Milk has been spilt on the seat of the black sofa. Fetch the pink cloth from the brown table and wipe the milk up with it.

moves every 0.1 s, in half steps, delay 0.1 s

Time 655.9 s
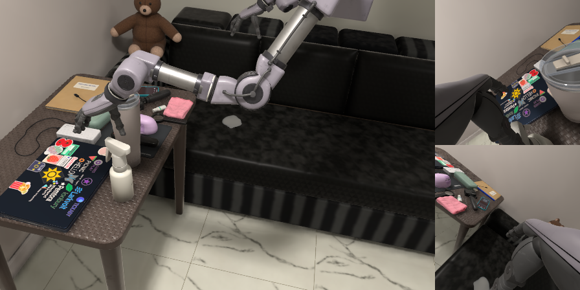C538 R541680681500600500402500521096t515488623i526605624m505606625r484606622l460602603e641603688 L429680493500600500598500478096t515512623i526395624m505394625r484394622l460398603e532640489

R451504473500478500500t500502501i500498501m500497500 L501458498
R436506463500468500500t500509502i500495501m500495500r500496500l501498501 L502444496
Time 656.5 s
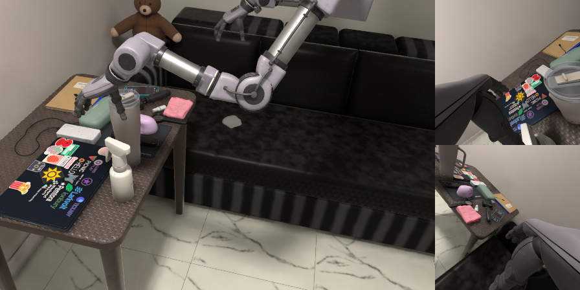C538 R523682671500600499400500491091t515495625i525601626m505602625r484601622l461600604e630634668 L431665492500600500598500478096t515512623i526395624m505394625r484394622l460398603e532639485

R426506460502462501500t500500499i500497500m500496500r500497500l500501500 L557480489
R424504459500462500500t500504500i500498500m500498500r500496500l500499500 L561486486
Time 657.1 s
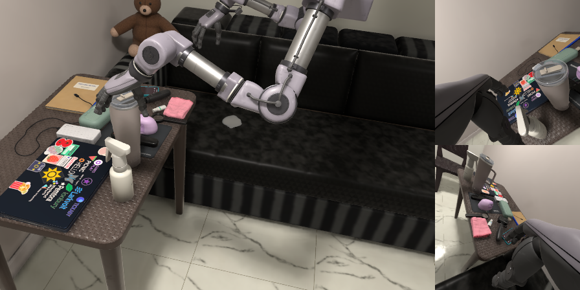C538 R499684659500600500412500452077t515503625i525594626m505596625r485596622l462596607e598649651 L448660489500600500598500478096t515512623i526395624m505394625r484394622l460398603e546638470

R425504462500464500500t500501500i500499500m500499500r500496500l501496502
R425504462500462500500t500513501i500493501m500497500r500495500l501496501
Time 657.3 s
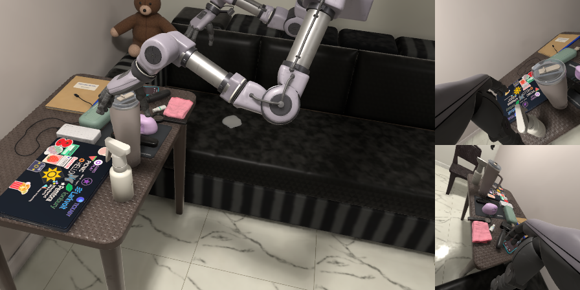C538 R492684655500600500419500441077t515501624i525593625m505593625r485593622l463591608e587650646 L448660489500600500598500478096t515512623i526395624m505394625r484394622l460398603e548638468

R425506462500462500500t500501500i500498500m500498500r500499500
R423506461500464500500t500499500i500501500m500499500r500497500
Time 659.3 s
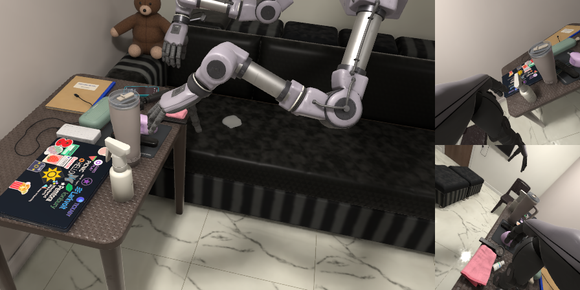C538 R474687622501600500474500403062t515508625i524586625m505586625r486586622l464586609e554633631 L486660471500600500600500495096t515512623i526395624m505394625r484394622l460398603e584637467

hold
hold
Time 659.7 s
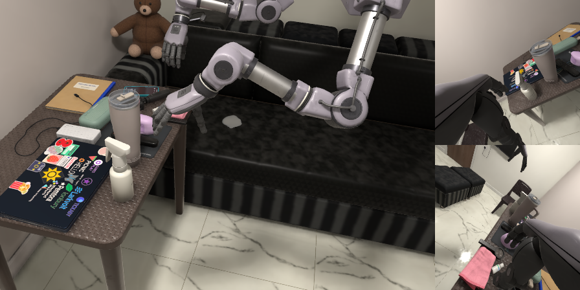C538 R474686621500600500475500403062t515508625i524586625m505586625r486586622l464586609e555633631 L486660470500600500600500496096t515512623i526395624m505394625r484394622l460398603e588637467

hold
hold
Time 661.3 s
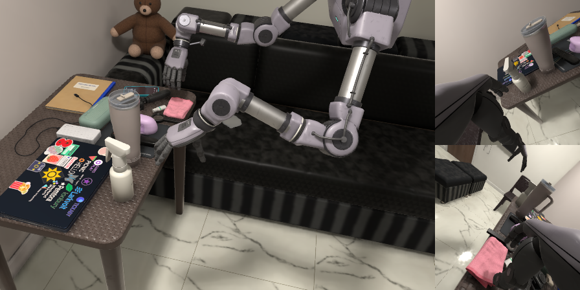C538 R474712621500600500475500403062t515508625i524586625m505586625r486586622l464586609e555656631 L487685470500600500600500496096t515512623i526395624m505394625r484394622l460398603e589661468

R500524500e502540501 L500524500e496534495
hold
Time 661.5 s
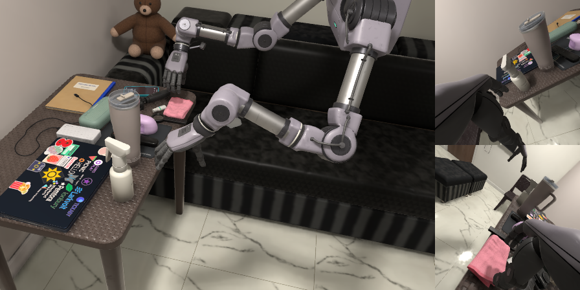C538 R474715621500600500475500403062t515508625i524586625m505586625r486586622l464586609e555660631 L487689470500600500600500496096t515512623i526395624m505394625r484394622l460398603e589665468

hold
hold
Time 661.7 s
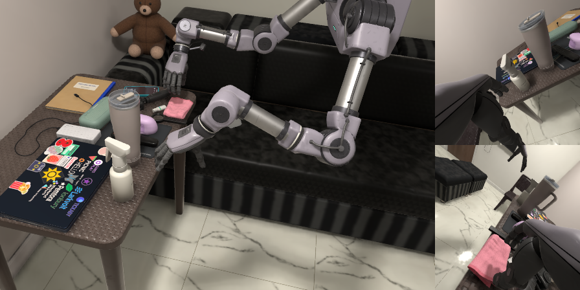C538 R474716621500600500475500403062t515508625i524586625m505586625r486586622l464586609e555663631 L487689470500600500600500496096t515512623i526395624m505394625r484394622l460398603e588667467

hold
hold
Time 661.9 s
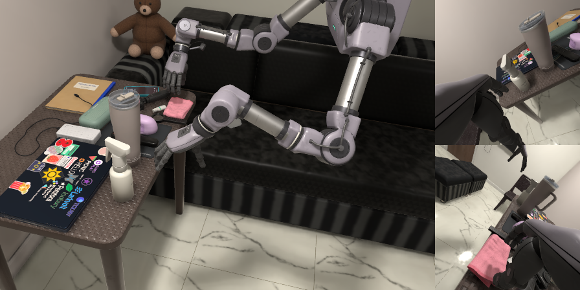C538 R474716621500600500475500403062t515508625i524586625m505586625r486586622l464586609e555663631 L487689470500600500600500496096t515512623i526395624m505394625r484394622l460398603e588667467

R501514488
R501528476500502500500
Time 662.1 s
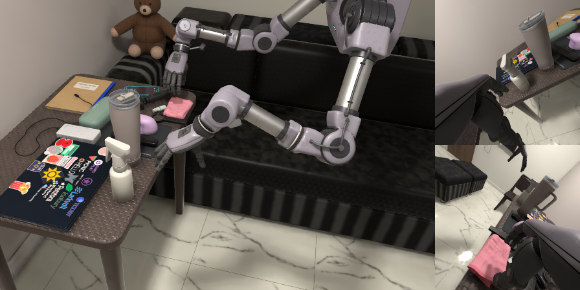C538 R474716621500600500475500403062t515508625i524586625m505586625r486586622l464586609e555663631 L487689470500600500600500496096t515512623i526395624m505394625r484394622l460398603e588667467

R501540466
R499544464500502500500
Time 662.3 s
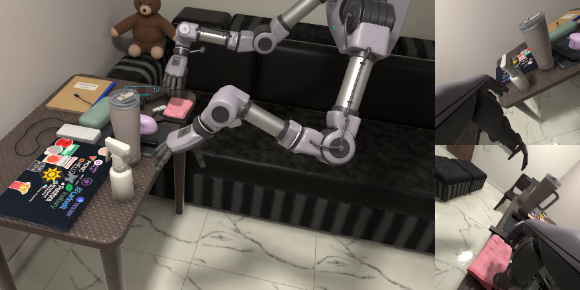C538 R474718619500600500475500403062t515508625i524586625m505586625r486586622l464586609e555663629 L487689470500600500600500496096t515512623i526395624m505394625r484394622l460398603e588667467

R499544474
R499540484
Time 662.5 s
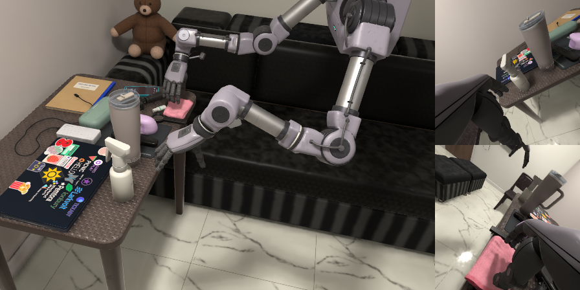C538 R474724615501600500474500404062t515508625i524586625m505586625r486586622l464586609e555663627 L487689470500600500600500496096t515512623i526395624m505394625r484394622l460398603e588667467

R500538490
R501532496499502502500
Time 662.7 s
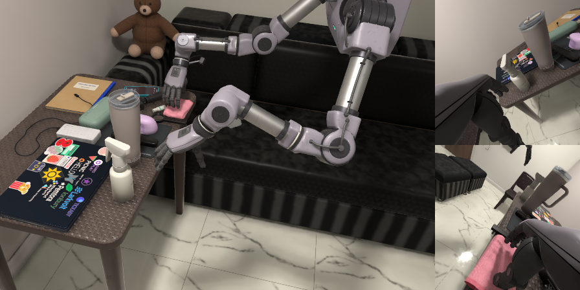C538 R474728613501600500474500404062t515508625i524586625m505586625r486586622l464586609e554662626 L487689470500600500600500496096t515512623i526395624m505394625r484394622l460398603e588667467

R500530500
R500530503
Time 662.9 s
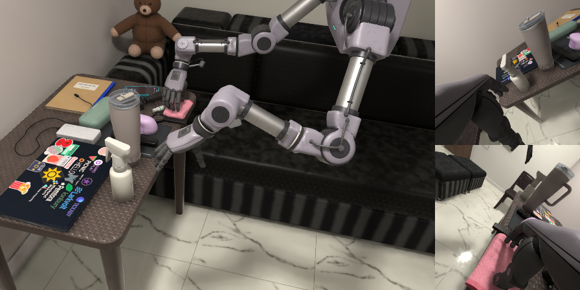C538 R474731613500600499473500404062t515508625i524586625m505586625r486586622l464586609e553661626 L487689470500600500600500496096t515512623i526395624m505394625r484394622l460398603e588667467

R499522502502500501500
R500516500
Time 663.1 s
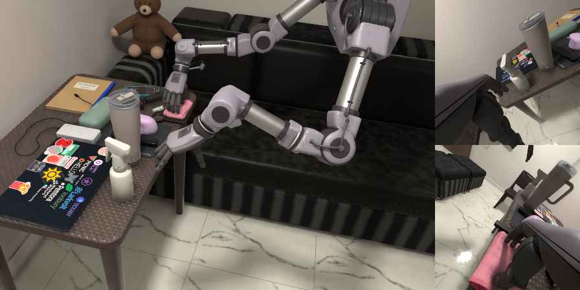C538 R474734613500600499473500404063t515508625i524586625m505586625r486586622l464586609e552661626 L487689470500600500600500496096t515512623i526395624m505394625r484394622l460398603e588667467

hold
hold
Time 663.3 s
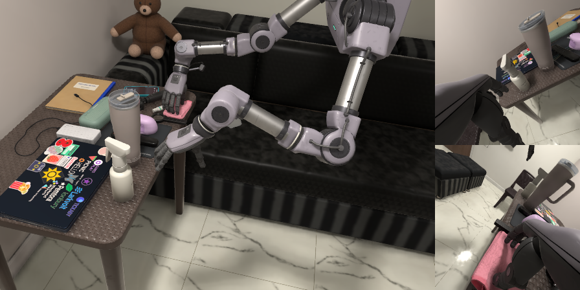C538 R474735613500600500473500404063t516508625i524585625m505585625r486586622l464586609e552660626 L487689470500600500600500496096t515512623i526395624m505394625r484394622l460398603e588667467

Ri500497500m500498500r500498500l501497500
Rt499504500i499494500m500495500r500495500l501494500
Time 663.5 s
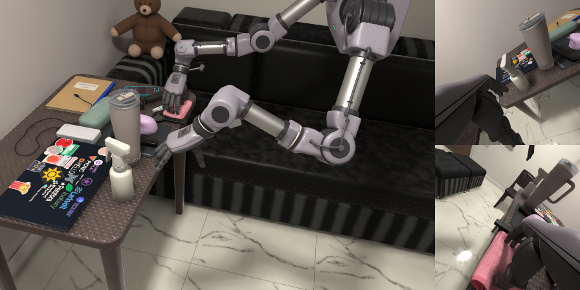C538 R474735613500600500473500404063t516508625i524585625m505585625r486586622l464585609e552660626 L487689470500600500600500496096t515512623i526395624m505394625r484394622l460398603e588667467

Rl501494500
Ri499494500m500495500r500495500l501494500
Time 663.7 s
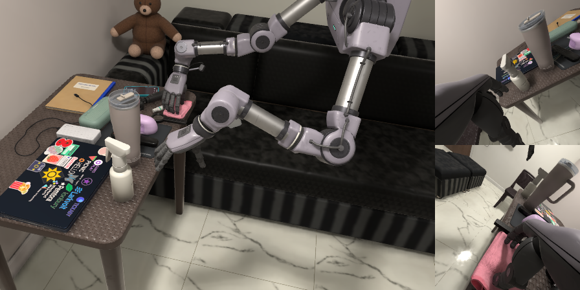C538 R474735613499600500473500404059t516508625i524582625m505582625r486583622l465581609e552660626 L487689470500600500600500496096t515512623i526395624m505394625r484394622l460398603e588667467

Rt500504500i500495500m500495500r500495500l501494500
Rt500505500i500495500m500495500r500495500l501494500
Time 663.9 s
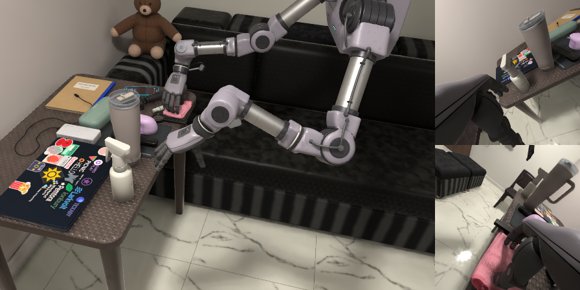C538 R473735613499600500473500404055t515509625i523580625m505580625r486580622l466577609e552660626 L487689470500600500600500496096t515512623i526395624m505394625r484394622l460398603e588667467

Ri500495500m500496500r500495500l501494500
Rt500505500i500495500m500496500r500495500l501494500
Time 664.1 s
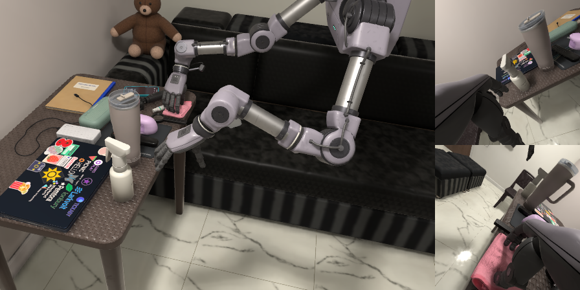C538 R473735613499600500473500404051t515511624i523578625m505577625r487577622l466573609e552660626 L487689470500600500600500496096t515512623i526395624m505394625r484394622l460398603e588667467

Rt500505500m500496500r500495500l501495500
Rt500505500i500496500m500496500r500495500l501495500
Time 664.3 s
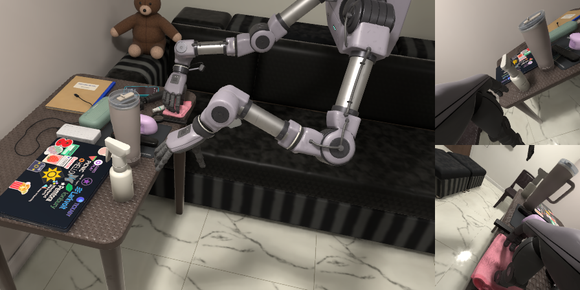C538 R473735613499600500473500404047t515513624i523575625m505575625r487574622l467570609e552660626 L487689470500600500600500496096t515512623i526395624m505394625r484394622l460398603e588667467

Rt500506500i500496501m500496501r500495500l501496500
Rt500506500m500496501r500495500l501496500
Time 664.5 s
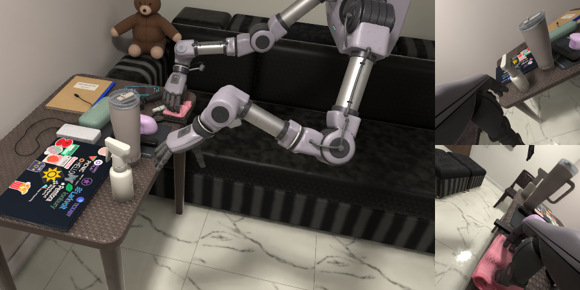C538 R473735613499600500473500404044t515514625i523574625m505572625r487571622l468567609e552660626 L487689470500600500600500496096t515512623i526395624m505394625r484394622l460398603e588667467

Rt500506500i500495500m500496500r500495500l501496500
Rt500506500i499493500m500495500r500495500l501496500
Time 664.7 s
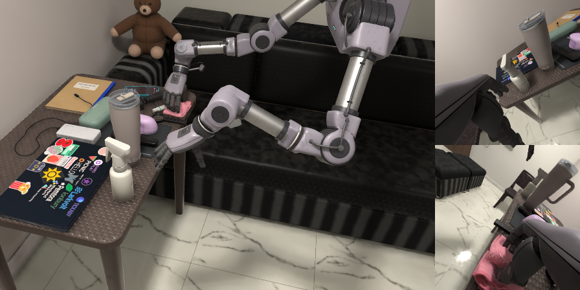C538 R473735613499600500473500404039t515517625i523572626m505570626r487568622l468564609e552660626 L487689470500600500600500496096t515512623i526395624m505394625r484394622l460398603e588667467

Rt500506500i499493500m500495500r500495500l501496500
Rt500507500i499494500m500495500r500495500l501496500
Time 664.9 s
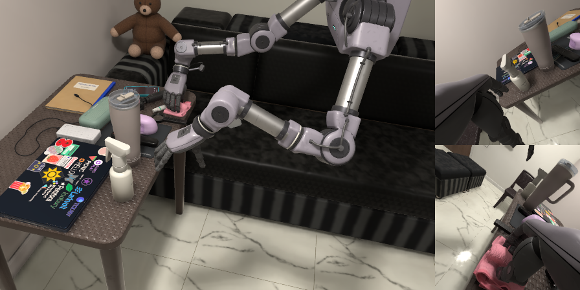C538 R473735613499600500473500404033t515520625i522568626m505567625r488564622l469562609e552660626 L487689470500600500600500496096t515512623i526395624m505394625r484394622l460398603e588667467

Rt500507500i499493500m500495500r500495500l501496500
Rt500507499i499493499m500495500r500495500l501496500
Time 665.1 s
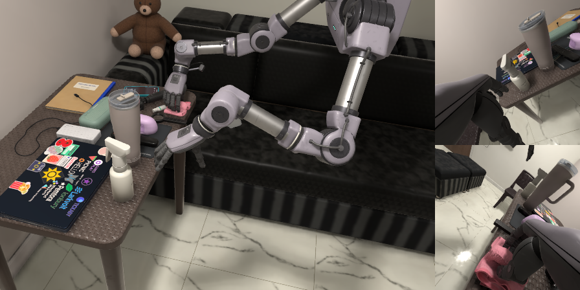C538 R473735613499600500473500404027t515523625i522565626m505564625r488561622l469559609e552660626 L487689470500600500600500496096t515512623i526395624m505394625r484394622l460398603e588667467

Rt501508499i499492499m500495500r500495500l501496500
Ri499493500m500495500r500494500l501496500
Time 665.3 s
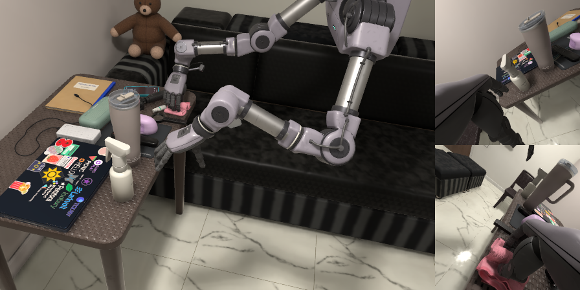C538 R473735613499600500473500404020t514526625i522561626m505561625r488559622l470556609e552660626 L487689470500600500600500496096t515512623i526395624m505394625r484394622l460398603e588667467

Rt501506500m500495500r501494500l501496500
Rt500506500i499493499m500495500r501494500l501496500
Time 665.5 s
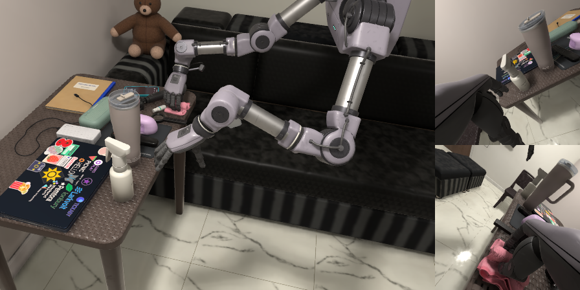C538 R473734613499600500473500404015t515528624i521558626m505558625r489555622l471554609e552660626 L487689470500600500600500496096t515512623i526395624m505394625r484394622l460398603e588667467

Rt500507500i499491499m500495500r501494500l501495500
Rt500503500i500497499m500494500r500494499
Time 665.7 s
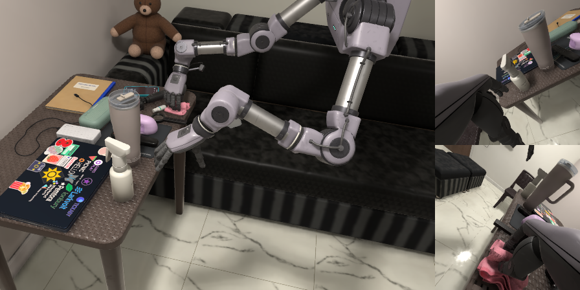C538 R473734613499600500473500404013t515529625i521557626m505556626r489552622l471552609e552660626 L487689470500600500600500496096t515512623i526395624m505394625r484394622l460398603e588667467

Rm500494500
Rm500493499
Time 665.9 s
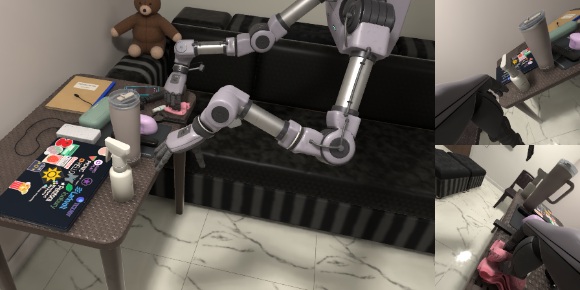C538 R473734613499600500473500404011t515528626i521555626m505553626r489548622l472549609e552660626 L487689470500600500600500496096t515512623i526395624m505394625r484394622l460398603e588667467

Rt501513497i499493498m500497498r500499500
Rt503527491i499486495m500494496
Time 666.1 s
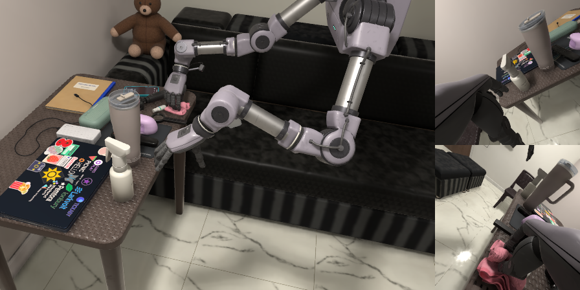C538 R473734613499600500473500404010t515528626i521555626m505551627r489547622l472548609e552660626 L487689470500600500600500496096t515512623i526395624m505394625r484394622l460398603e588667467

Rt504539483i498480491m500490494
Rt505541481i498478490m500489494
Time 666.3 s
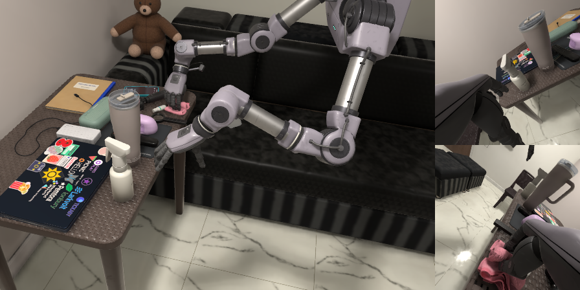C538 R473734613499600500473500404007t514531625i521553626m505553626r489548622l472548609e552660626 L487689470500600500600500496096t515512623i526395624m505394625r484394622l460398603e588667467

hold
R506508502m500488494
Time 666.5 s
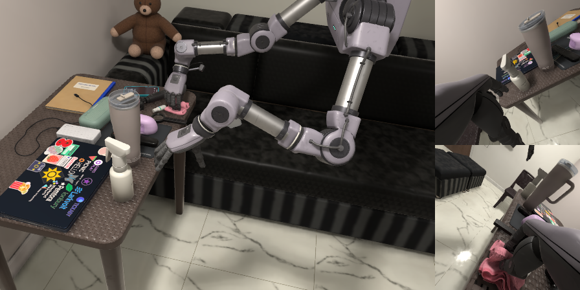C538 R473734613499600500473500404006t514532625i521553626m505553626r489548622l472548609e552660626 L487689470500600500600500496096t515512623i526395624m505394625r484394622l460398603e588667467

Rt506540481i498477489m500487493
hold
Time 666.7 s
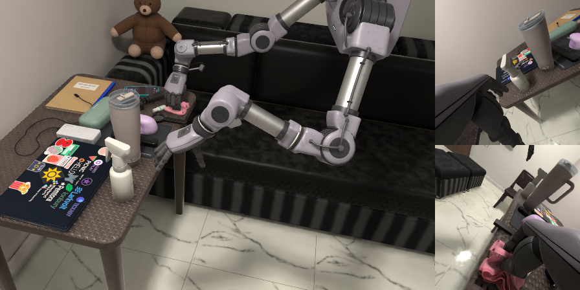C538 R473734613499600500473500404006t514532625i521553626m505553626r489548622l472548609e552660626 L487689470500600500600500496096t515512623i526395624m505394625r484394622l460398603e588667467

hold
R507490500
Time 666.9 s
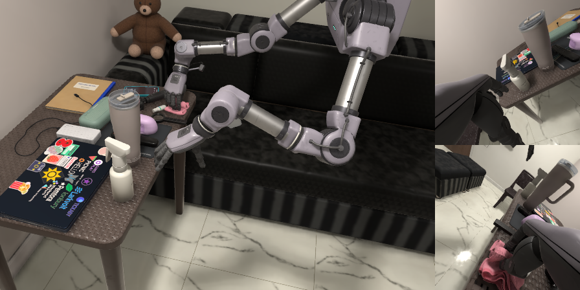C538 R473734613499600500473500404006t514532625i521553626m505553626r489548622l472548609e552660626 L487689470500600500600500496096t515512623i526395624m505394625r484394622l460398603e588667467

R507470500m500486493
R504450501
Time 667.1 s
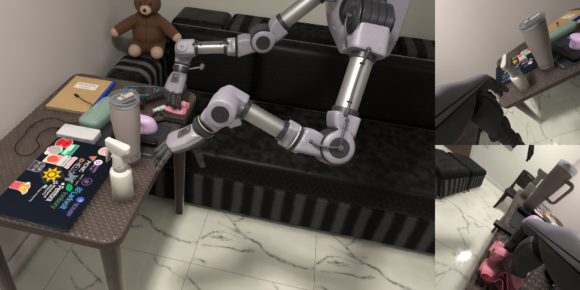C538 R474733613499600500473500404005t514533625i521553626m505553626r489549623l472548609e553661626 L487689470500600500600500496096t515512623i526395624m505394625r484394622l460398603e588667467

R499434502
R500426507500502500500t506540481
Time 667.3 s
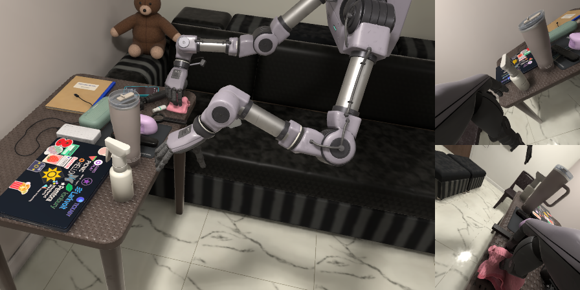C538 R474727613499600500473500404005t514533625i521553626m505553627r489549623l472548609e555663625 L487689470500600500600500496096t515512623i526395624m505394625r484394622l460398603e588667467

R505426516498504499500
R515434544500512497500
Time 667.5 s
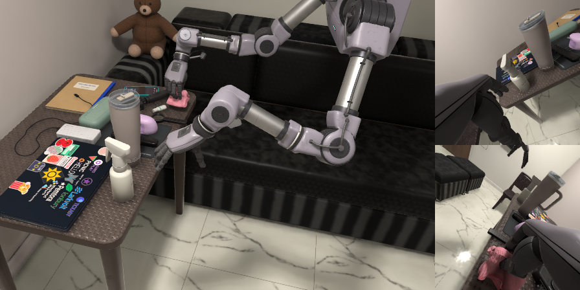C538 R474721613499600500472500404005t514533625i521553626m505553627r489549623l472548609e556664625 L487689470500600500600500496096t515512623i526395624m505394625r484394622l460398603e588667467

R522448571501518498500
R526470595500526500500
